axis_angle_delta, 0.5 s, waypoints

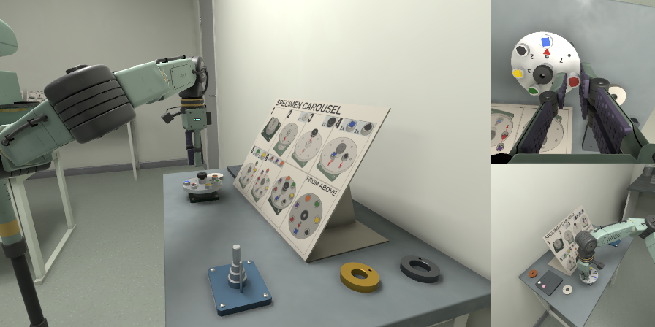R 634 49 99, 1 0 -100, -12 99 0, 16. Base. Camera 548 -728 308, 28 92 -28, 96 -29 -1

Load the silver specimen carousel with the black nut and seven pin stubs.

position: -1.9 -0.9 -2.4; rotation: -0.39 0.91 0.10 0.6; gripper: 1.0
base: 0.0 0.0 0.0
